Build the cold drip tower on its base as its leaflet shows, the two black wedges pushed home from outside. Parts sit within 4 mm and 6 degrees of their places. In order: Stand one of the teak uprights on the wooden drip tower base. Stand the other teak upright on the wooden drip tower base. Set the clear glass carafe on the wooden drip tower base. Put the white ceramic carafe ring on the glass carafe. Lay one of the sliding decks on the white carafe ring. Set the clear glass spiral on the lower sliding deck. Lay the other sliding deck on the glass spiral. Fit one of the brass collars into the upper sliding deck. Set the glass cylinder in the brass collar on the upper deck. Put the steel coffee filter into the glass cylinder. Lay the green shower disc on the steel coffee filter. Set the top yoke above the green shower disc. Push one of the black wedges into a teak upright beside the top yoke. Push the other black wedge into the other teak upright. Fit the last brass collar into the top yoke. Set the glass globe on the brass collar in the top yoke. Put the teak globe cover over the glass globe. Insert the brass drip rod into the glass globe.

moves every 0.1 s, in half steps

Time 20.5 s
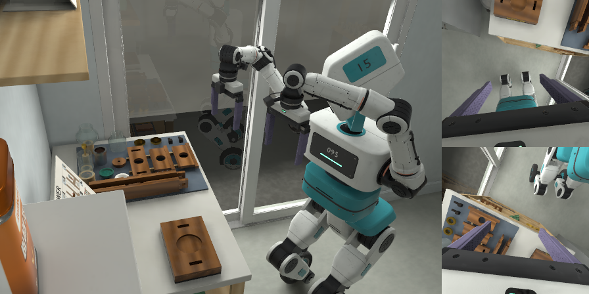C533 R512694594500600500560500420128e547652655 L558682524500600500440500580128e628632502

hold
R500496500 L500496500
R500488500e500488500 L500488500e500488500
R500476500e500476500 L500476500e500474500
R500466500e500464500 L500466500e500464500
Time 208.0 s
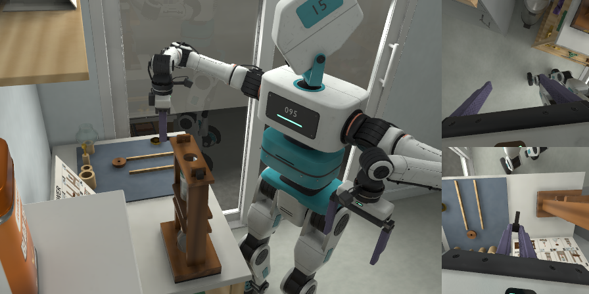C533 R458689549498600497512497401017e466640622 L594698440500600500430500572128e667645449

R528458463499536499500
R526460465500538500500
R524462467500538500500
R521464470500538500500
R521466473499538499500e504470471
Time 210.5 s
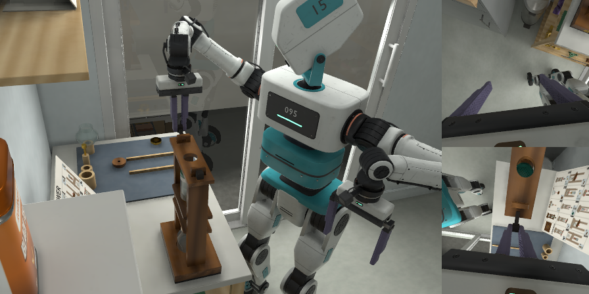C533 R474664524500600500405500469017e475609598 L594698440500600500430500572128e667645449

R501500490
R502500489
R505500486
R506500484
R504500490
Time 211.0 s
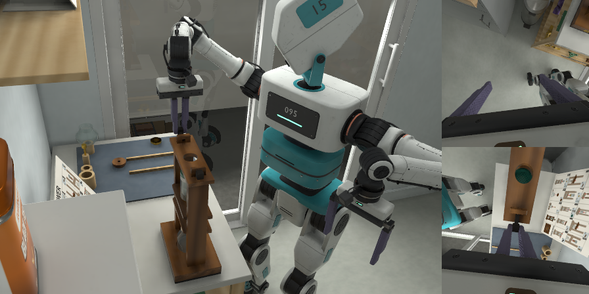C533 R475664521500600500405500469017e475609595 L594698440500600500430500572128e667645449

hold
hold
R504500493
R506502484
R506502478
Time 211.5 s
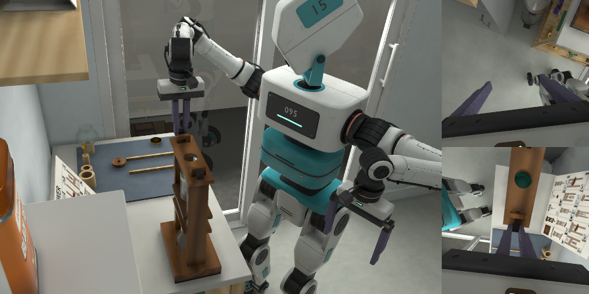C533 R476665519500600500405500469017e475609593 L594698440500600500430500572128e667645449

R506502478
R506502481
R506502484
hold
R500500500
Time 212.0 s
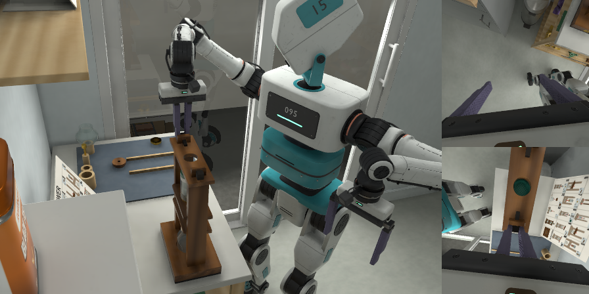C533 R477665514500600500405500469017e476608589 L594698440500600500430500572128e667645449

hold
hold
hold
R500500500500500500517
hold
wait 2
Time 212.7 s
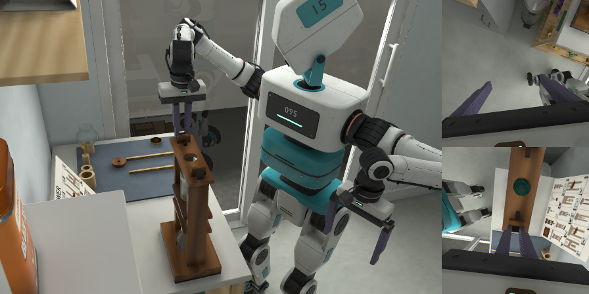C533 R477665514500600500405500469030e476608589 L594698440500600500430500572128e667646449

hold
hold
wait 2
R500478500500500500532
R500456503
R500448506e518478498
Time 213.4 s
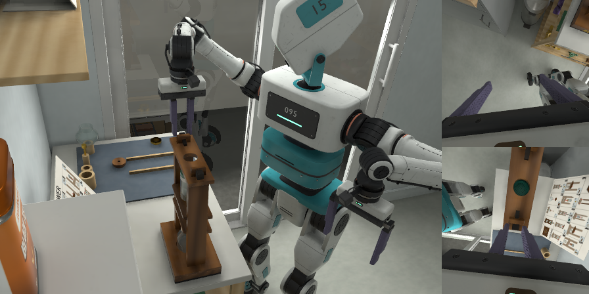C533 R477660515500600500405500469042e477607589 L594698440500600500430500572128e667646449

R499452510500496500500e521472503
R495470520500486500500e514480518
R491490535500476497500e498498533
R487506545498470496500e485514543
R484514550498466496500e480522549
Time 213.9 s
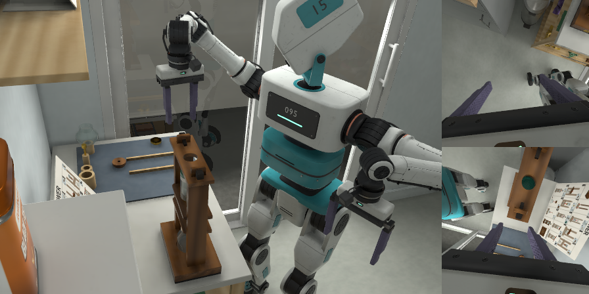C533 R475654522502600499411501454066e478605595 L594698440500600500430500572128e667646449

R484522550500464494500
R483528549501464496500
R480536549501464496500
R479540551501464496500
R476546551501464496500
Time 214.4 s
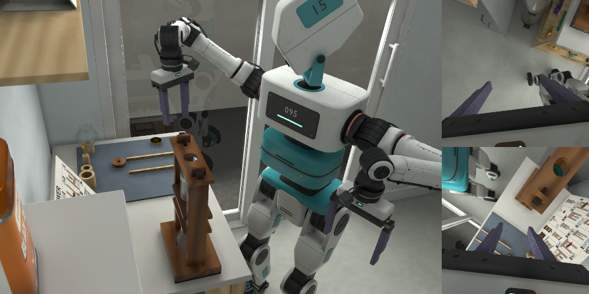C533 R470663536506600500433504426066e472614608 L594698440500600500430500572128e667646449

R476550551501464496500
R474556550503464497500
R473560548503464497500e492536536
R472566547503462497500e493536534
R470572546503462497500e493540534
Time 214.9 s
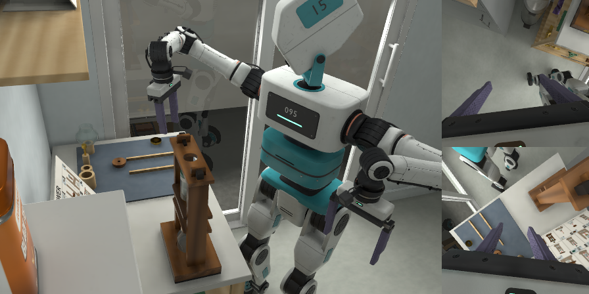C533 R463679549509600504463507407066e469625619 L594698440500600500430500572128e667646449

R469578547504464496500
R467580549504464496500
R467580549503464497500
R469578550503464497500
R469572553501464499500
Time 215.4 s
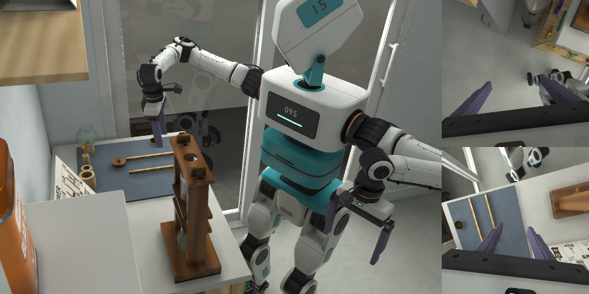C533 R454701563510599510497510401066e468638628 L594698440500600500430500572128e667645449

R471568557501464499500
R474564560503464497500
R475558561503462497500
R477552565501462499500
R478546569501464499500
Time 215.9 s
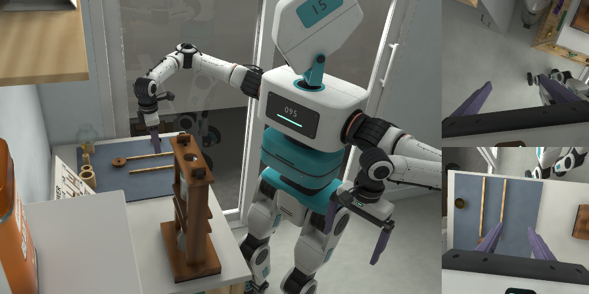C533 R447718579509599515532511406066e472647638 L594698440500600500430500572128e667645449

R481540572500464497500
R484536572500464497500
R486530573500464497500
R486526576500462497500
R487522577500462497500
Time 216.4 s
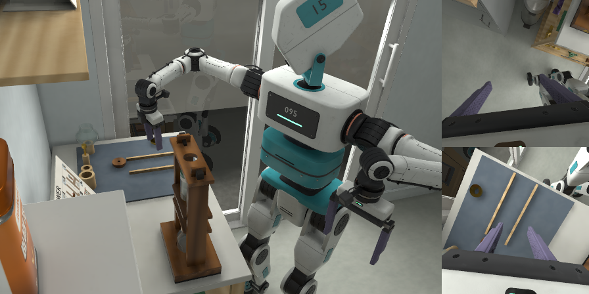C533 R443727600507598517563509423066e481655650 L594698440500600500430500572128e667645449

R490518577500464497500
R490518577500464497500e542532534
R489518579500464497500e541532532
R489518579500464497500e541528529
R490518577501462496500e543524527
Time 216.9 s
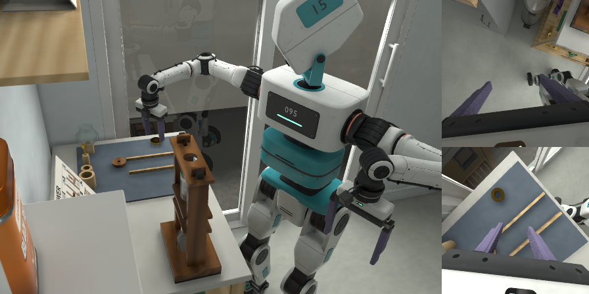C533 R440732621504598517586505449066e493663660 L594698440500600500430500572128e667645449

R490518577501462496500
R489518579500464497500
R491520583500464497500
R490520580500464497500
R490524571500466497500
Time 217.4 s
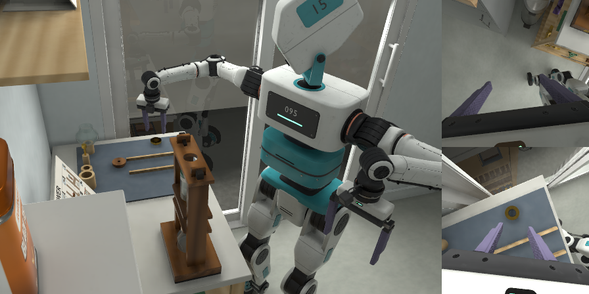C533 R437738643502598517598502481066e503667666 L594698440500600500430500572128e667645449

R492530560500472497500
R494534537501484499500e510508504
R498536517501492501500
R497522506
R500506503500500500500
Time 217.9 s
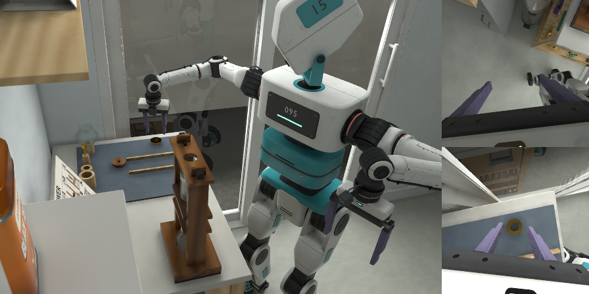C533 R436746652500598518600500496066e505668667 L594698440500600500430500572128e667645449

hold
hold
R499514499
R499530499
R499538499
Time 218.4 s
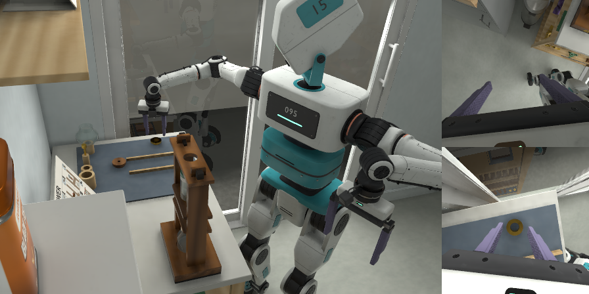C533 R436748652501598517600500496066e504668667 L594698440500600500430500572128e667645449

R497538500
R499534501
R501528501e497506497
R501514501
R500504500
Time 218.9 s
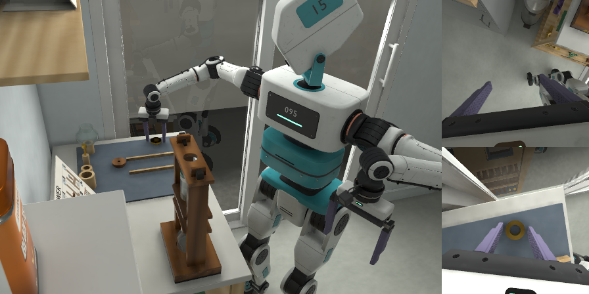C533 R435757653501598518600500496066e503668666 L594698440500600500430500572128e667645449

R500500500
hold
R500500500500500500460
R500500500500500500460
R500500500500500500460
hold
R500500500500500500460
R500500500500500500490
